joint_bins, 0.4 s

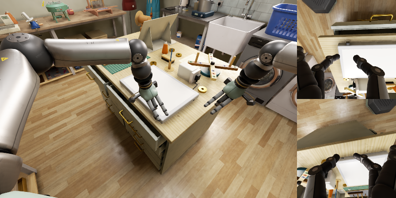R joints 107 45 -115 84 -66 14 0, 638 -302 176, 16 14 -98, -65 76 0, 34, tips 0 -27 145, 23 102 129, 0 25 147, -23 101 131. L joints 101 25 -102 96 -70 4 22, 573 59 175, 14 -16 -98, 76 65 0, 34, tips 0 27 145, 23 -102 129, 0 -25 147, -23 -103 129. Torso joints 934. Base. Head 8 46. Camera 134 8 673, 69 10 -72, 14 -99 0

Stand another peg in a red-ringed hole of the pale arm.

128 128 128 128 128 128 128 69 128 128 128 128 128 128 128 128 128 128 128 128 128 128 128 128 128 128 128 68 128 128 128 128 128 128 128 128 128 128 128 128 128 185 181 128 128 128
